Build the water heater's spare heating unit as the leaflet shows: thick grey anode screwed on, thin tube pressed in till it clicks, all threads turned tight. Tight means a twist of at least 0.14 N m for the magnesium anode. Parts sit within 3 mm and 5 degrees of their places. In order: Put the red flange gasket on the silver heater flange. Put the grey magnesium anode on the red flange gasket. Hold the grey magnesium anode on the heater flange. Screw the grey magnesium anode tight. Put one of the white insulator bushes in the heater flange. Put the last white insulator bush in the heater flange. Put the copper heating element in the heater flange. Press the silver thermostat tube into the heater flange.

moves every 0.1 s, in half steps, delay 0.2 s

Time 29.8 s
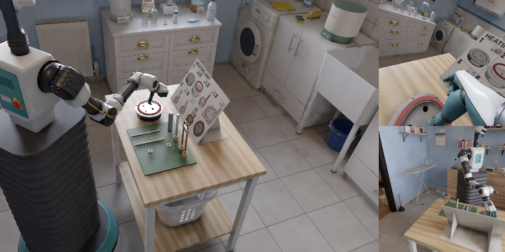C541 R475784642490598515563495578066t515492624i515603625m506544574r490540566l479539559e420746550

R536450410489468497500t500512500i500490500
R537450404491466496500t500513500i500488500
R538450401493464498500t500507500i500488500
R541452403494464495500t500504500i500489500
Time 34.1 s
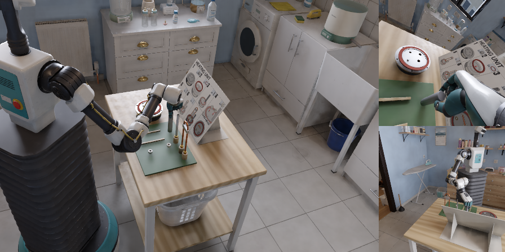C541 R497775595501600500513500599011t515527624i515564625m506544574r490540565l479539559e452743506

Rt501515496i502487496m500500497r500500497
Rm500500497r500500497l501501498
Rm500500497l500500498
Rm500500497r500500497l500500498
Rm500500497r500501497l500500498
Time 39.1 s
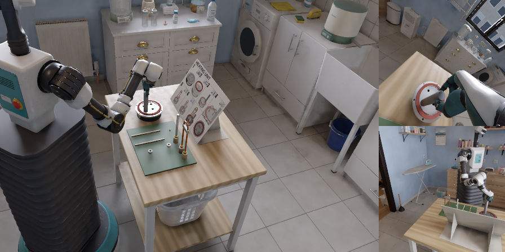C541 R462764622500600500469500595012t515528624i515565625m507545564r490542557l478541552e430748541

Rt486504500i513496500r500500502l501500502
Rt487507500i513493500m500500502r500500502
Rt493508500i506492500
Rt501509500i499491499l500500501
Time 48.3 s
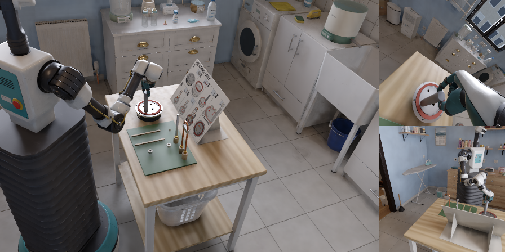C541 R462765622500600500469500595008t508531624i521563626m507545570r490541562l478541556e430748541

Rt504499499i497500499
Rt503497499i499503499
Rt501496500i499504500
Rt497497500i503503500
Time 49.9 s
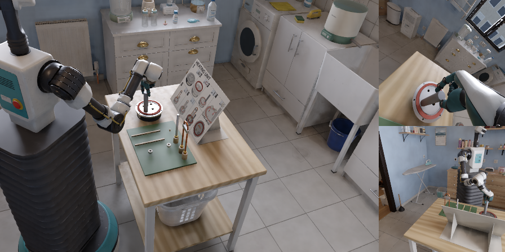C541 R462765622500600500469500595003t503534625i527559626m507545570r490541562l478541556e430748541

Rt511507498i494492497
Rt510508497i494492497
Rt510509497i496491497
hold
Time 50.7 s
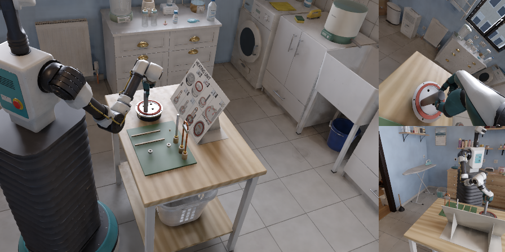C541 R462765622500600500469500595012t514528624i516565626m507545570r490541562l478541556e430748541

Rt488503500i512497500
Rt486507500i514494500
Rt490508499i509493499
Rt498509499i502492499
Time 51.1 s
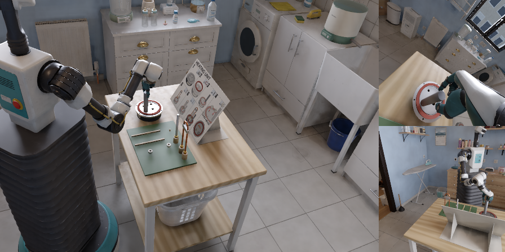C541 R462765622500600500469500595012t503528625i527565626m507545570r490541562l478541556e430748541

Rt505510499i496490498
Rt509510499i494490497
Rt509505500i495493498
Ri495493498
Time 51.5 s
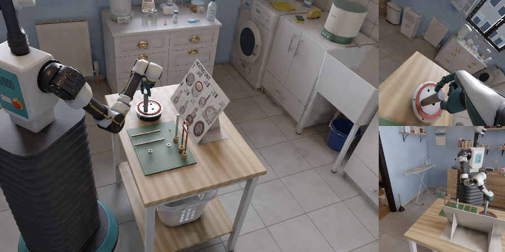C541 R462765622500600500469500595001t501536624i529558625m507545570r490541562l478541556e430748541

Rt509505499i495494497
Rt510505499i494493497
Rt511506498i494493497
Rt511506498i494493497
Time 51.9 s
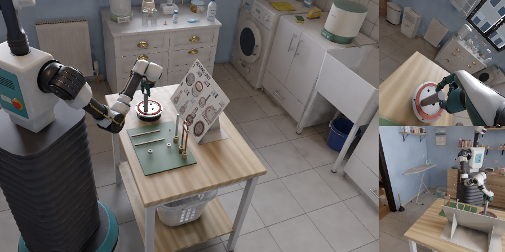C541 R461765622500600500469500595004t503534624i526560626m507545570r490541562l478541556e430748541

Rt511508498i494492497
Rt510509497i495491497
hold
Rt504499500i498501500
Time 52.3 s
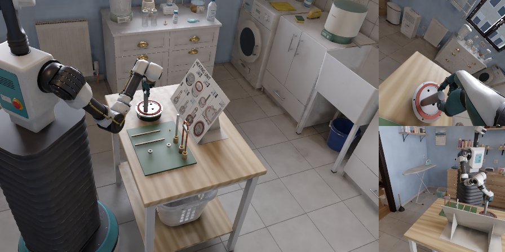C541 R462765622500600500469500595009t510530624i518563626m507545570r490541562l478541556e430748541

Rt502496500i499504500
Rt501496500i500504500
Rt496497500i504502500
Rt490501500i510499500
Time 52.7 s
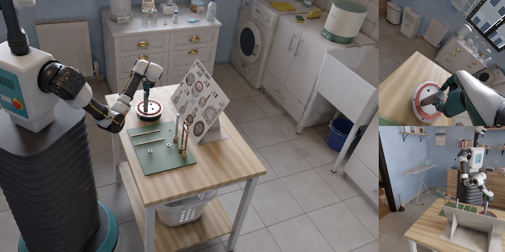C541 R462765622500600500469500595014t514527624i515566626m507545570r490541562l478541556e430748541

Rt486505500i513495500
Rt488507500i512493500
Rt495508499i505492499
Rt503510499i498491498
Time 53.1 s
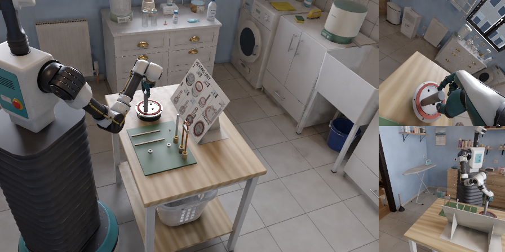C541 R462765622500600500469500595012t503528624i527565626m507545570r490541562l478541556e430748541

Rt508511499i494490497
Rt509506500
Ri495493498
Rt508505499
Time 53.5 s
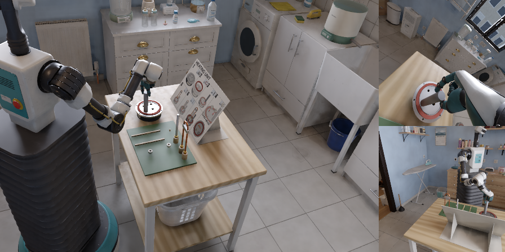C541 R462765622500600500469500595001t502535624i529558625m507545570r490541562l478541556e430748541

Rt509505499i494493498
Rt510505498i494493497
Rt511506498i493493497
Rt511507498i494492497
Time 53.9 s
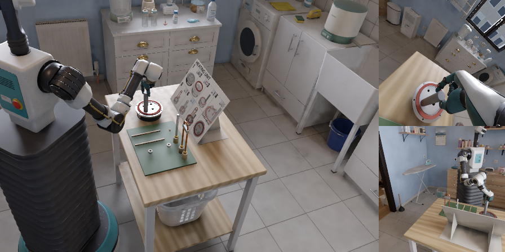C541 R461765622500600500469500595005t504533624i525561626m507545570r490541562l478541556e430748541

Rt510509498i495492497
Rt509510497i497491497
Rt504500499i497500499
Rt502497499i498502499
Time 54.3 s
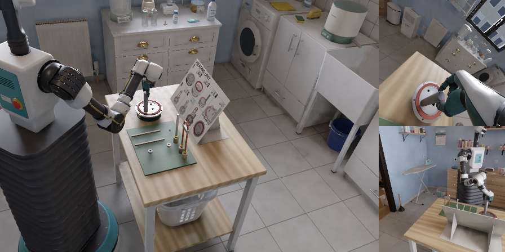C541 R462765622500600500469500595010t512529625i517564626m507545570r490541562l478541556e430748541

Rt501496500i499504500
Rt498497500i502503500
Rt493499500i508501500
Rt487503500i512496500
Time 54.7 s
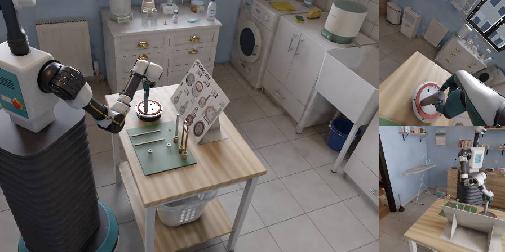C541 R462765622500600500469500595015t514526624i515567625m507545570r490541562l478541556e430748541

Rt486507500i513493500
Rt492508500i508492500
Rt500509500i501492499
Rt506510499i495490498
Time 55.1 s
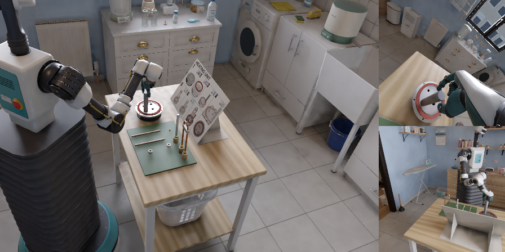C541 R462765622500600500469500595010t500529624i529563626m507545570r490541562l478541556e430748541

Rt508510499i494490497
R498498499t508506500i495493498
Rt509505499
Rt510505499i495494497
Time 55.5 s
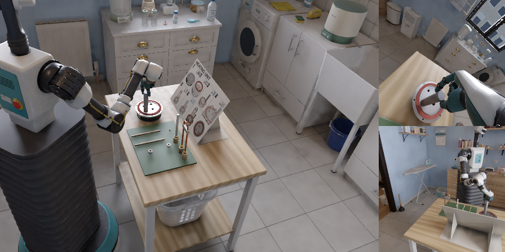C541 R461765622500600500469500595001t501536624i528558626m507545570r490541562l478541556e430748541

Rt510505498i494494497
Rt511506498i494493497
Rt511507498i494493497
Rt511508498i495492497
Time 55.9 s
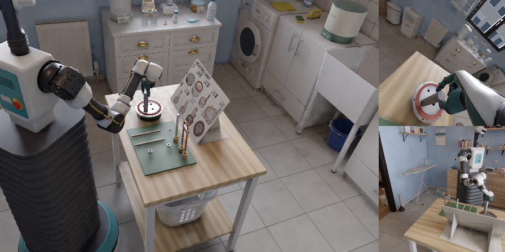C541 R461765622500600500469500595007t506532624i523562626m507545570r490541562l478541556e430748541

Rt510509497i495491497
hold
Rt503498500i497501500
Rt501496500i499504500
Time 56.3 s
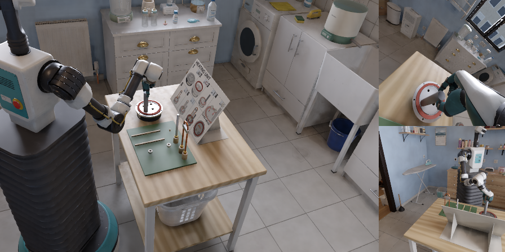C541 R462765622500600500469500595010t513529624i517564626m507545570r490541562l478541556e430748541

Rt500496500i501504500
Rt495498500i506502500
Rt489502500i511498500
Rt485506500i513494500
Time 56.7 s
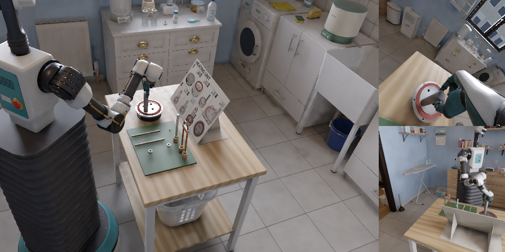C541 R462765622500600500469500595016t514526624i516567626m507545570r490541562l478541556e430748541

Rt489508500i510493500
Rt496508499i503492499
Rt504510499i497491498
Rt508510499i494490497
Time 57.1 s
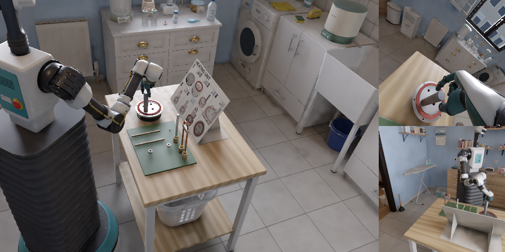C541 R462765622500600500469500595005t499532624i530560626m507545570r490541562l478541556e430748541

Rt509506500i495492498
Ri496493498
Rt509505499i495493497
Rt509505499i494493497
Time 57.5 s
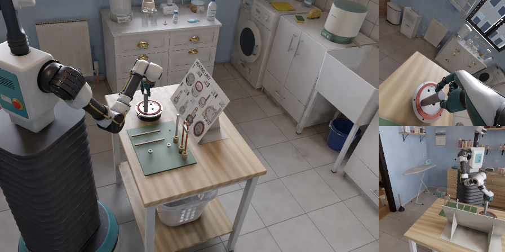C541 R461765622500600500469500595002t502535624i528559626m507545570r490541562l478541556e430748541

Rt511505498i494493497
Rt511506498i494493497
Rt511507497i494492497
Rt510509497i494491497
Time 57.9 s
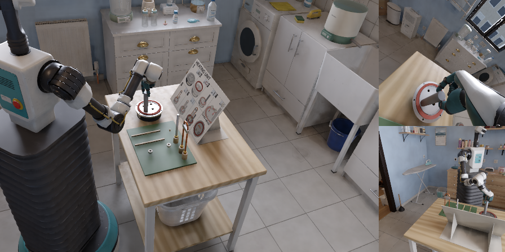C541 R461765622500600500469500595007t506532624i523562626m507545570r490541562l478541556e430748541

Rt509510497i496491497
Rt504500500i498501500
Rt502497500i500503500
Rt501495500i500504500
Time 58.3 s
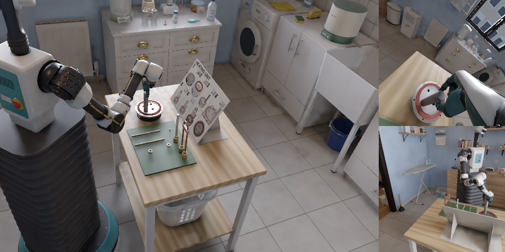C541 R462765622500600500469500595010t514529624i515564626m507545570r490541562l478541556e430748541

Rt497497500i503503500
Rt491500500i508500500
Rt486505500i513496500
Rt487507500i513493500
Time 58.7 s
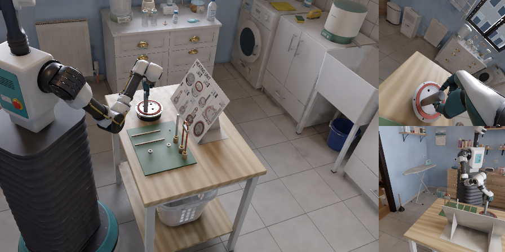C541 R462765622500600500469500595017t513525624i517568626m507545570r490541562l478541556e430748541

Rt494508499i507492499
Rt501509499i499491498
Rt507510499i494490497
Rt508509499i494490497
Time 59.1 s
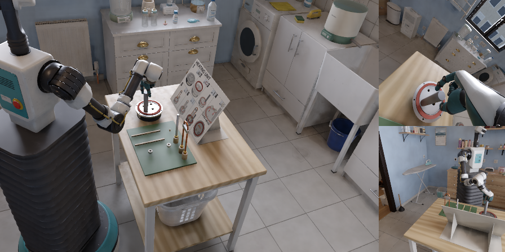C541 R462765622500600500469500595005t499533624i531560625m507545570r490541562l478541556e430748541

Rt508505500i495493498
Rt509505500
Rt510505499i495494498
Rt510505498i494494497
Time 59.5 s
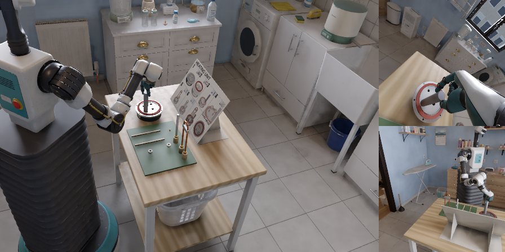C541 R461765622500600500469500595002t502535624i527559625m507545570r490541562l478541556e430748541

Rt511506498i494493497
Rt511507498i494493497
Rt511508497i495492497
Ri495491497
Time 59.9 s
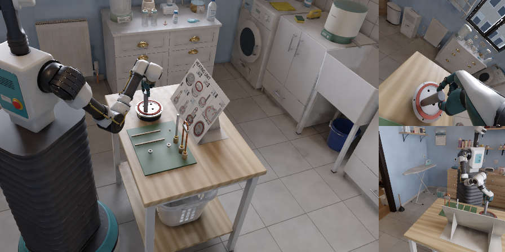C541 R462765622500600500469500595008t507531624i522562626m507545570r490541562l478541556e430748541

Rt508510497
Rt503498500i498502500
Rt501495500i500505500
Rt499496500i502504500
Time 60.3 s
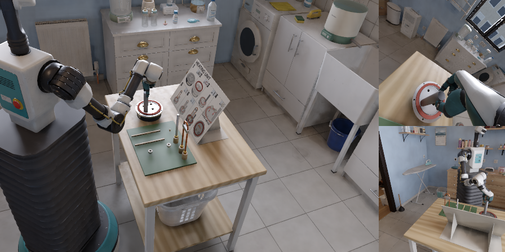C541 R462765622500600500469500595010t514529624i515564625m507545570r490541562l478541556e430748541

Rt493498500i506501500
Rt488503500i512497500
Rt485507500i513494500
Rt490508500i509493500
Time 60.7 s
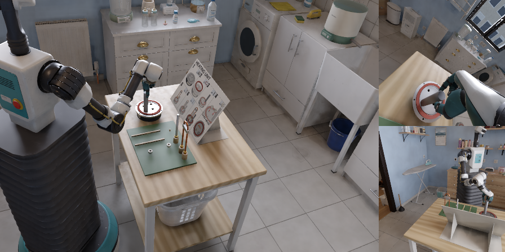C541 R462765622500600500469500595016t508525624i522567626m507545570r490541562l478541556e430748541

Rt498509500i502492499
Rt506510499i496490498
Rt509510499i494489497
Rt509505500i495492498
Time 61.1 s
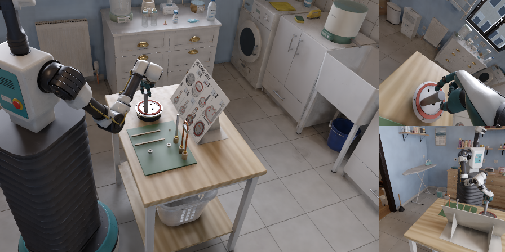C541 R462765622500600500469500595003t500534624i530559625m507545570r490541562l478541556e430748541

Rt508505500i495493498
Rt509505499
Rt510505498i495493497
Rt511505498i494493497
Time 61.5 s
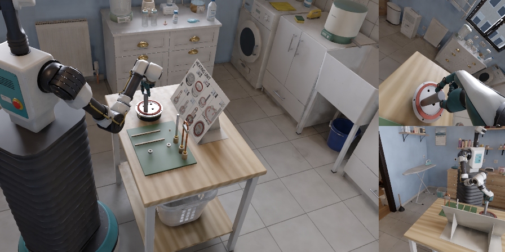C541 R461765622500600500469500595003t502535624i527559626m507545570r490541562l478541556e430748541

Rt511506498i493493497
Rt511508498i494492497
Rt510509497i495491496
Ri497491497
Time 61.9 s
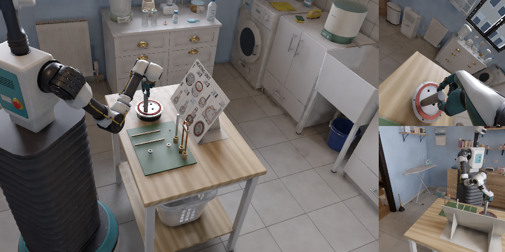C541 R462765622500600500469500595009t509530624i521563626m507545570r490541562l478541556e430748541

Rt503499499i497501499
Rt502496500i499504500
Rt500496500i500504500
Rt496497500i504502500
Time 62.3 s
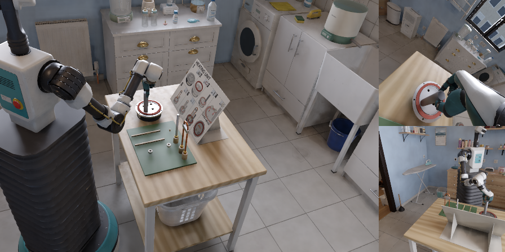C541 R462765622500600500469500595012t514528624i515565625m507545570r490541562l478541556e430748541

Rt490501500i510499500
Rt486505500i513495500
Rt488508500i512493500
Rt495508500i505492500
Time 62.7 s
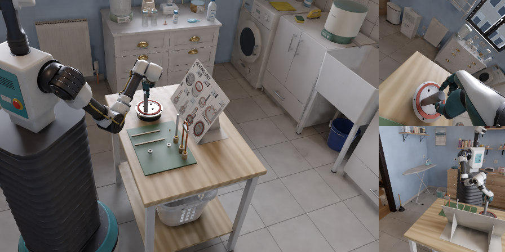C541 R462765622500600500469500595015t508526624i522567626m507545570r490541562l478541556e430748541

Rt503510499i499491498
Rt508510499i494490497
Rt509506500
Rt508505500i495493498
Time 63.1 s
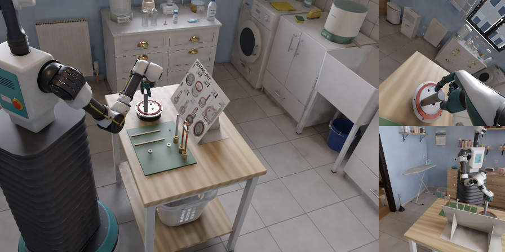C541 R462765622500600500469500595001t501535624i530558625m507545570r490541562l478541556e430748541

Rt508505499i495493498
Rt509505499i494493498
Rt510505498i494493497
Rt511506498i494493497
